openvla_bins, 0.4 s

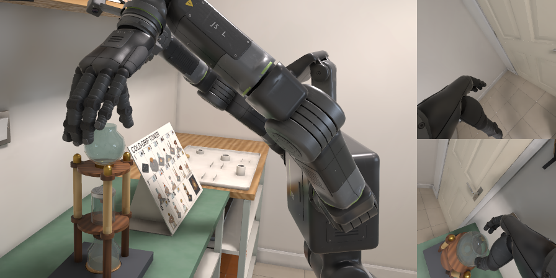R -239 -51 992, -8 97 23, -93 1 -38, 65, tips 15 7 125, 24 87 126, 6 87 126, -10 40 66, -22 39 60. L -149 -17 603, -6 97 23, 44 -18 88, 96, tips 15 12 123, 21 -106 124, 4 -106 125, -13 -107 122, -28 -104 102. Base. Camera 597, 6 -97 -23

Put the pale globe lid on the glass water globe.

132 113 178 126 159 135 179 128 128 128 128 128 128 128 128 128 128 128 128 128 128 128 128 128 128 128 128 128 255 128 128 128 128 128 128 128 128 128 128 128 128 128 128 128 128 128 128
